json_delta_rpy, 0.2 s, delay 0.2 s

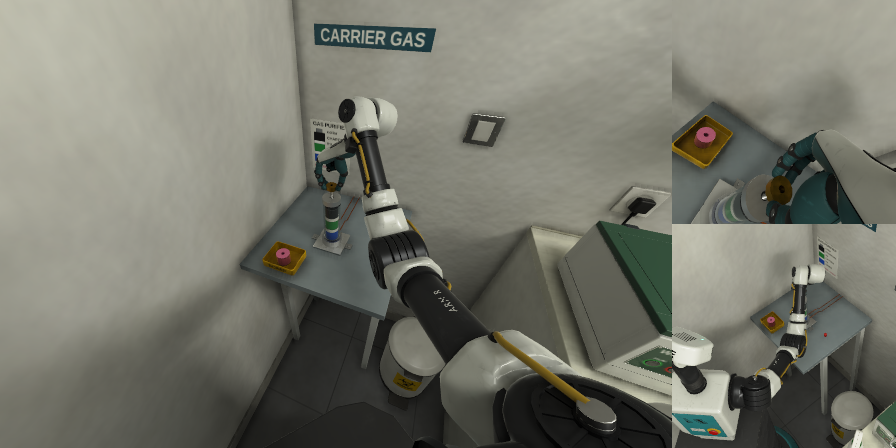R 626 -280 232, 0 0 -100, 75 66 0, 24, tips 15 26 124, 25 64 126, 6 65 125, -10 42 56, -22 42 51. Base. Head -25 40. Camera 84 -40 618, 67 -32 -67, -42 -91 1

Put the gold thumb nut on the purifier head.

{"arm": {"position": {"x": 0.8, "y": -0.6, "z": -6.2}, "rotation": {"roll": -0.1, "pitch": -0.3, "yaw": -6.5}, "grip": 0.09}}
